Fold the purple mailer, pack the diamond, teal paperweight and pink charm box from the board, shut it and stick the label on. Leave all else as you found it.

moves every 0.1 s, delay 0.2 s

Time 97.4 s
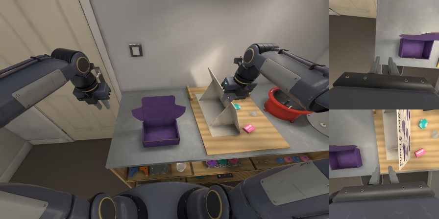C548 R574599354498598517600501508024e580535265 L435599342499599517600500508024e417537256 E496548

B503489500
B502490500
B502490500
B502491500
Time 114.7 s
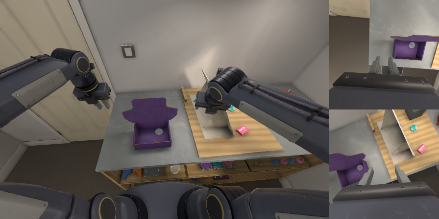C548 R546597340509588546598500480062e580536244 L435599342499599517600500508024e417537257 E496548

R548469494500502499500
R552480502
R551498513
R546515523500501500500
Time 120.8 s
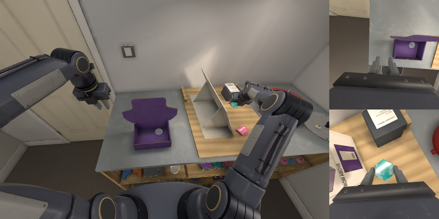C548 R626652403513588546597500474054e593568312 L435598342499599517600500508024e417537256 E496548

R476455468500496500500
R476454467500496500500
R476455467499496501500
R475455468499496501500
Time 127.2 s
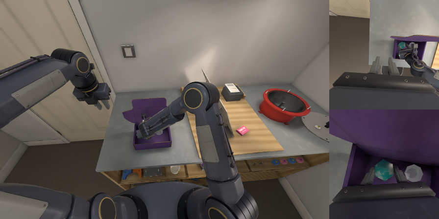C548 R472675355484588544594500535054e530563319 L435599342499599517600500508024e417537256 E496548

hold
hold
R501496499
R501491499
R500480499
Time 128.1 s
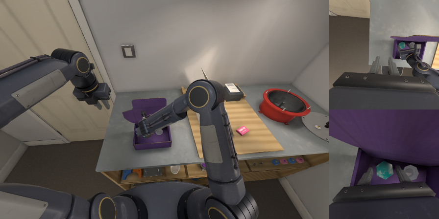C548 R472667355483588544594500535066e534558317 L435599342499599517600500508024e417537256 E496548

R514468494500499499500
R526475489499499499500
R535471484498499499500
R542466482498499499500
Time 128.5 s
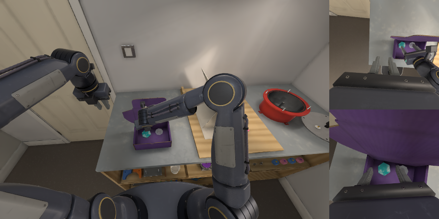C548 R474651354483588544593500536066e543550311 L435599342499599517600500508024e417537256 E496548

R545463480498499499500
R546463480498499499500
R545464481498499499500
R545464481498499499500
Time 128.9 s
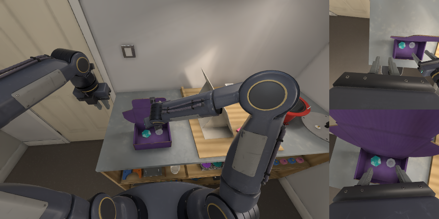C548 R490638347484590541593499537066e560542298 L435599342499599517600500508024e417537256 E496548

R546463480498499499500
R546463480498499499500
R547462480497499498500
R545463481497499498500
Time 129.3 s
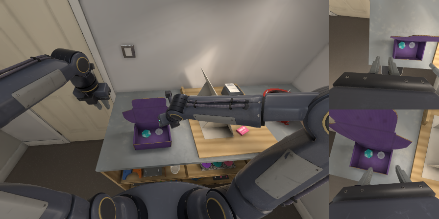C548 R508623340484591539592499539066e575536277 L435599342499599517600500508024e417537256 E496548

R544464481498498499500
R546465481498498499500
R549465482498499499500
R552471485497499499500
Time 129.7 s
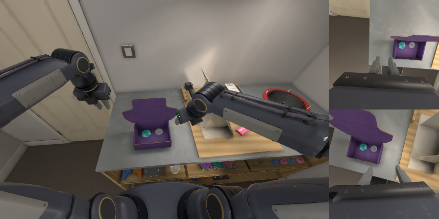C548 R526608332485592536591499541066e580535250 L435599342499599517600500508024e417537256 E496548

R556479489497499498500
R560490496497499498500
R559502503497499498500
R559514509497499498500
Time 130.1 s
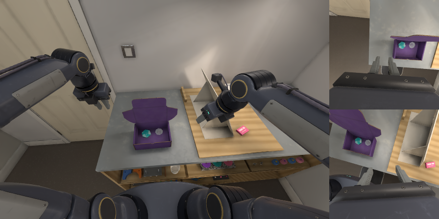C548 R547597327485593532590499543066e578537233 L435599342499599517600500508024e417537257 E496548

R555524513497499498500
R550530516498499498500
R548535519498499498500
R545535519498499498500
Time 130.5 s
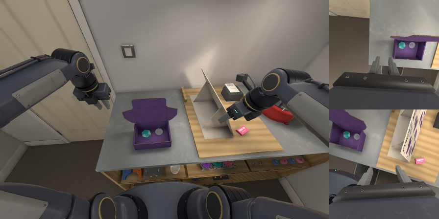C548 R569601329486595528589500545066e577536235 L435599342499599517600500508024e417537257 E496548

R545536520498499499500
R545536520498499499500
R545536520499499498500
R546536519499499498500
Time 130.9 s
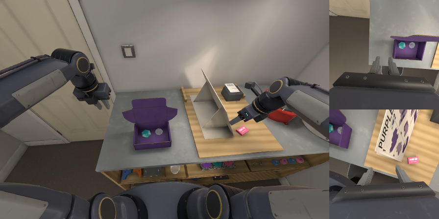C548 R586613336487596525588500547066e578534250 L435599342499599517600500508024e417537256 E496548

R546536519498499498500
R544535519498499498500
R545536519499499498500
R543534519499499499500
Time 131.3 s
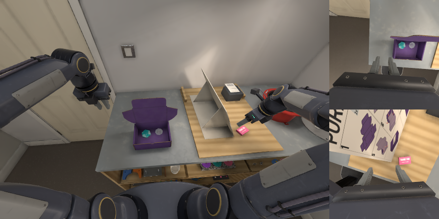C548 R604628344488597523588500548066e582537270 L435599342499599517600500508024e417537256 E496548

R542533518498499499500e524530538
R536529516
R529523512499499499500
R517513507
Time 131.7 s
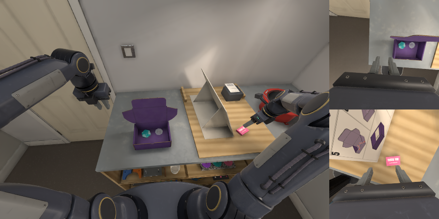C548 R624644354489598519587500550066e590547288 L435599342499599517600500508024e417537256 E496548

R506505503
hold
hold
hold
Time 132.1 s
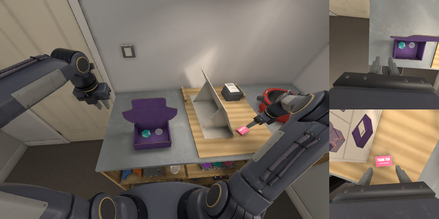C548 R633651357489598518586501551066e595554295 L435599342499599517600500508024e417537256 E496548

hold
hold
R498498499
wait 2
R499499499
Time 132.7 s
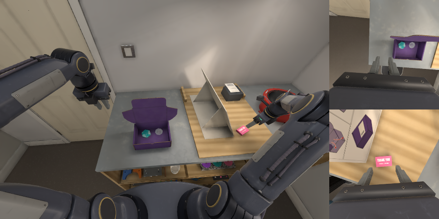C548 R633651357489598518586500551066e595554295 L435599342499599517600500508024e417537256 E496548

hold
R499500499500500499524
R499507499
R498516499500501500500
R498522500
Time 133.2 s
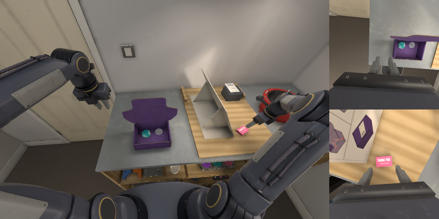C548 R632651357490598518586499551066e595554295 L435599342499599517600500508024e417537256 E496548

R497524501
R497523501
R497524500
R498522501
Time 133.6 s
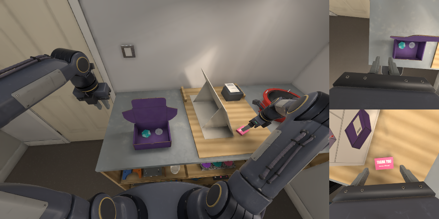C548 R631659358490598518587500550090e596557297 L435599342499599517600500508024e417537256 E496548

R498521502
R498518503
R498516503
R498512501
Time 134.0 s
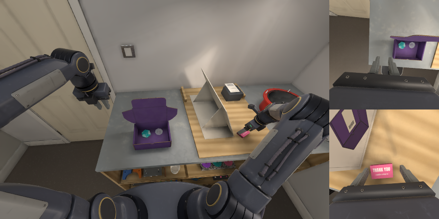C548 R630670359490598518587500550090e599561301 L435599342499599517600500508024e417537256 E496548

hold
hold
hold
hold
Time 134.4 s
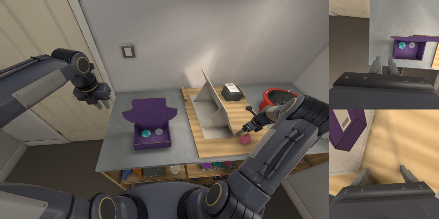C548 R630674359489598518587501550090e600564303 L435599342499599517600500508024e417537256 E496548

hold
R501488499500500500482
R502478498500497500500
R500477494500486499500
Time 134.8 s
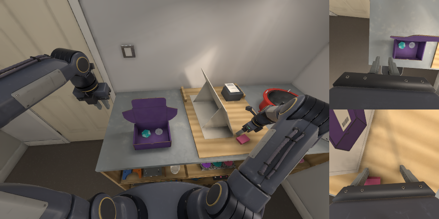C548 R630674359490598518587500550090e600564303 L435599342499599517600500508024e417537256 E496548

R496486489500473498500
R494493485499466498500
R493497484499464498500
R494498485499464498500
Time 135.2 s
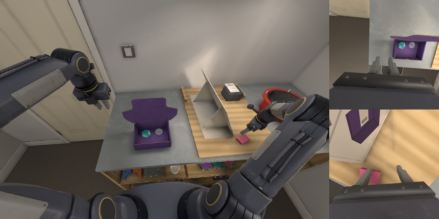C548 R630667358488598516576499565072e599561299 L435599342499599517600500508024e417537256 E496548

R494499485499463498500
R494499484499462498500
R493499484500463499500
R494499485500464499500
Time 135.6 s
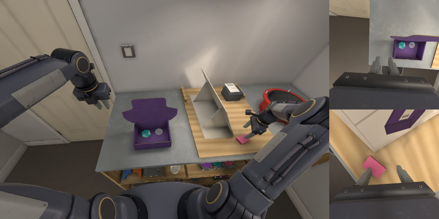C548 R627666351485599506526499596072e601560296 L435599342499599517600500508024e417537256 E496548

R495500485499465498500
R495507489499472498500
R495515493500481499500
R496520496500488499500
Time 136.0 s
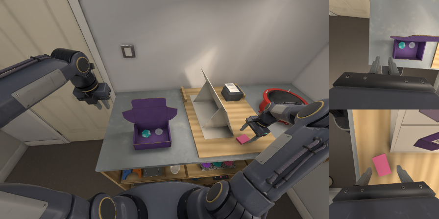C548 R625666345486599497476499597072e602559294 L435599342499599517600500508024e417537256 E496548

R498518497500492499500
R498511498500496500500e500505507
hold
hold
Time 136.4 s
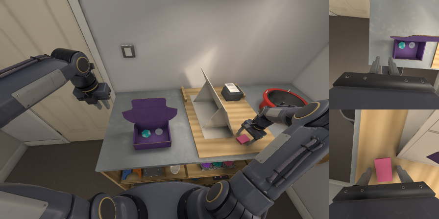C548 R624673344488599495461500592072e604562296 L435599342499599517600500508024e417537256 E496548

hold
R500499499500500500467 L499499499500500500540
L499499499500500500540
L499500499500500500540
L500500499500500500540
L500500499500500500540
L499499498500500500540
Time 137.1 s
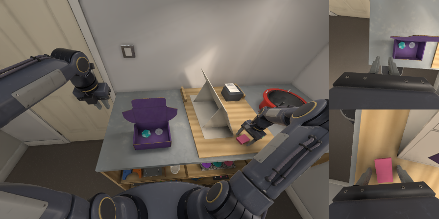C548 R624674344487599495460500592072e603562297 L435599342499599517600500508024e417537256 E496548

L499499498500500500540
L499500499500500500528
hold
hold
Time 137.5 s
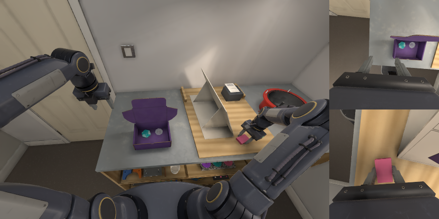C548 R624674344487599495460500592044e603562297 L435599342499599517600500508064e417537256 E496548

hold
hold
hold
hold
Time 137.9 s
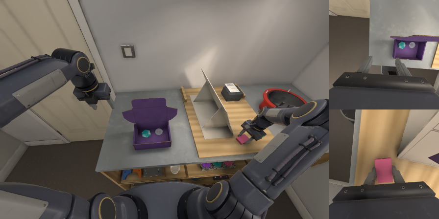C548 R624674344487599495460500592044e603562297 L435599342499599517600500508074e417537256 E496548

R499498498
R499492493
R499485486
R498477474 L499499498
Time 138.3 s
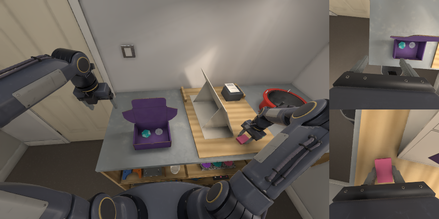C548 R624674343487599495460500592044e603562296 L435599342499599517600500508092e417537256 E496548

R494473464499501501500
R480472463497503502500
R464473468495505503500
R452474473494506504500
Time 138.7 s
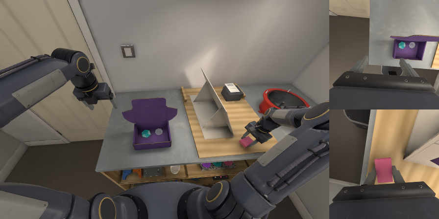C548 R623668336487599495460500592044e601554288 L435599342499599517600500508092e417537256 E496548

R449475476493507505500
R446475476493508506500
R447476477493508506500
R446475478492508506500
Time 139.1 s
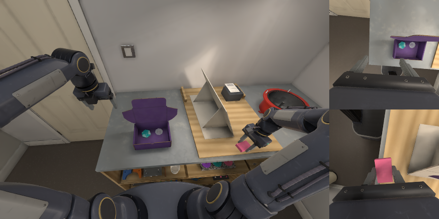C548 R609657324483598490467504594044e592544278 L435599342499599517600500508092e417537256 E496548

R445475480491509507500 L500500498500499499500
R444476482489512509500 L504503496495495494500
R442476484486515511500 L508507494489490489500
R440476488483518513500 L513511492484486484500
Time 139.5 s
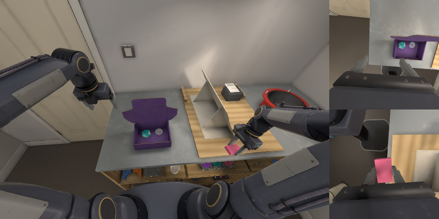C548 R584646314472594481479513597044e585538269 L435599342499599517600500509092e417537256 E496548

R440476492482520514500 L515512490481483482500
R441477495481522515500 L516512489480482480500
R445478497480522515500 L516511490480482480500
R445478499480522516500 L517510491480482480500
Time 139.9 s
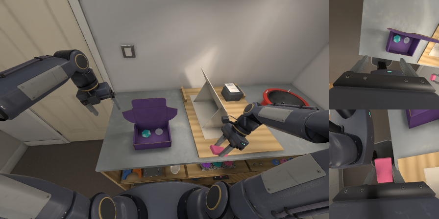C548 R564638309455585472496529595044e583537267 L439602340514599501596486525092e414539264 E496548

R445478502480523516500 L517509492479481480500
R445480505480523516500 L516509492479481480500
R444482508479523516500 L516509492480482479500
R443484512480523516500 L516509493480482480500
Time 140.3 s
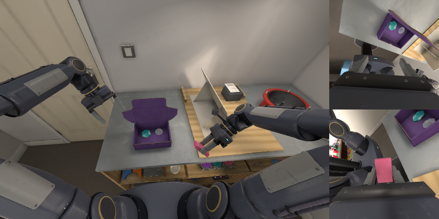C548 R539628308428562469516558580044e583537269 L447607336547586480577472557092e410544271 E496548

R441486516480523515500 L516508494480482480500
R442490520481522515500 L515507494480482480500
R443492523481522515500 L515507495480482480500
R443494526482522514500 L515508496480481480500
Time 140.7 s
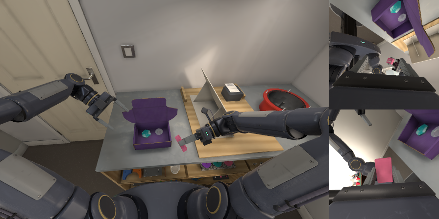C548 R518622311411540479523579556044e584539276 L453611334572565474554473580092e405548275 E496548

R444495527482521514500 L514507497481482481500e484515502
R447497526483520513500 L510506497484485484500
R450498525483519512500 L508504498487489487500
R461498520486516510500 L505501498493493493500
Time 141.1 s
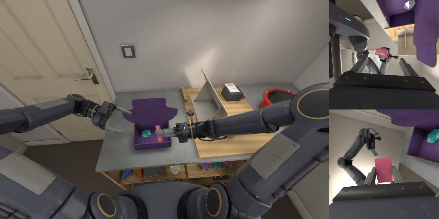C548 R492619322401516502516596523044e584545292 L459614332594531483521490597092e399553277 E496548

R472499515490512507500
R486500508495507504500 L501499498500500500500
R495500503
hold
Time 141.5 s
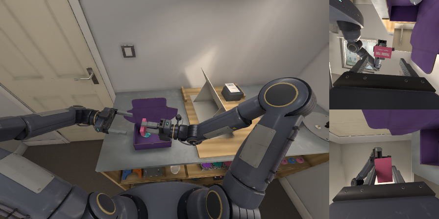C548 R477618330402505520506600503044e578552307 L461615332598517491509500600092e397556276 E496548

hold
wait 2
R502500499
hold
R502500499 L502500498
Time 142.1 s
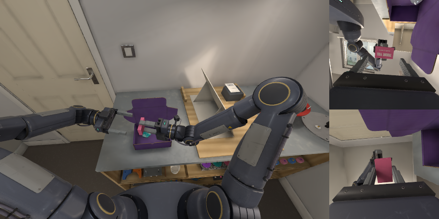C548 R474618331403504524504600500044e577553308 L461615332598517491510500600092e396556277 E496548

hold
L501499499
hold
L506501499
L517504497
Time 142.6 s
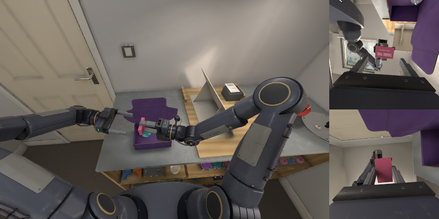C548 R474618331403504524504600500044e577553308 L462615332598517491510500600092e396556277 E496548

L526505497
L528505497
L526505497
L522504497
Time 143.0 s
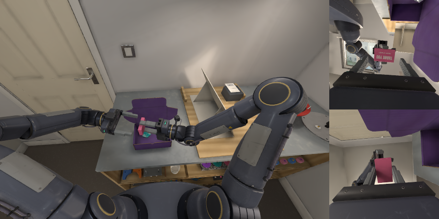C548 R474618331403504524504600500044e577553308 L467617331598517490510500600092e397556278 E496548

L516502497
L508501498
hold
hold
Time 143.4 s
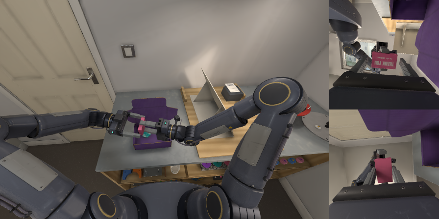C548 R474618331403504524504600500044e577553308 L477619331598517490510500600092e398557281 E496548

hold
L500499499
hold
L500499499
hold
L500499499
hold
hold
L500499499500500500471
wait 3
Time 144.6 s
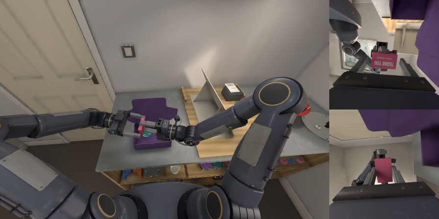C548 R474618331403504524504600500044e577553308 L477618331598517491510500600092e398557281 E496548

hold
hold
hold
hold
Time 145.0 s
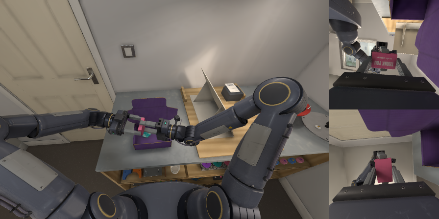C548 R474618331403504524504600500044e577553308 L477618331598517491510500600068e398556281 E496548

hold
hold
R500499499500500500522
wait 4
R501500499
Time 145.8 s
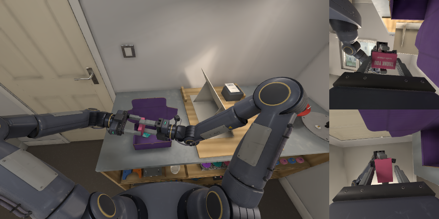C548 R474618331403504524504600500066e577553308 L477618331598517491510500600068e398557281 E496548

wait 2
R507499497
R518499494
R528501492502498494500
R533506490505496484500
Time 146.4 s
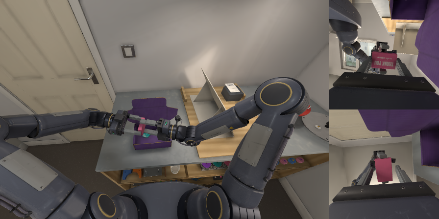C548 R475618331403504524504600500066e578553308 L477618331598517491510500600068e398556281 E496548

R535511489507494474500 L503503499503502504500
R533514490508493469500 L506510500507506511500
R532515493508493466500 L510518502510511518500
R532515494508493466500 L512523503513513523500
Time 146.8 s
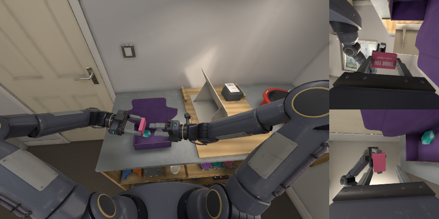C548 R489622327405527519529596508066e582544292 L477620331597521489512498599068e399556281 E496548

R534514495508494466500 L512524504515515525500
R535513496507496468500 L510522504515514524500
R536512498505497470500 L509520504514514523500
R538512501502500471500 L508519504515514521500
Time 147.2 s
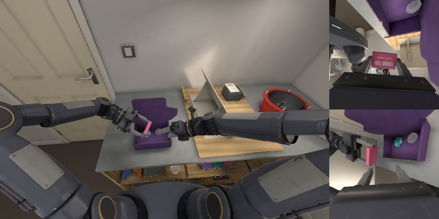C548 R503627325426565516567571522066e580536271 L482629332582553478533487594068e406553286 E496548

R541512505500502470500 L508518504515515520500
R546512507498505470500 L507518505516516519500
R553512511497508468500 L507518506517518519500
R553511511496510470500e491498513 L507518506519520519500
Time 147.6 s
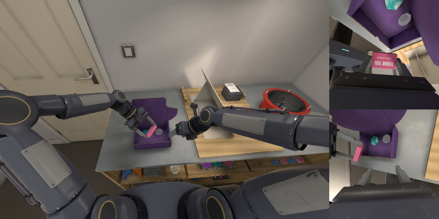C548 R518632327458589519590538523066e579534263 L485637335558578477555482581068e415550290 E496548

R543508509497508476500 L507516506520521518500
R526504504498505485500 L506515506520522517500
R512502501 L507515507520523517500
L507515507520523518500
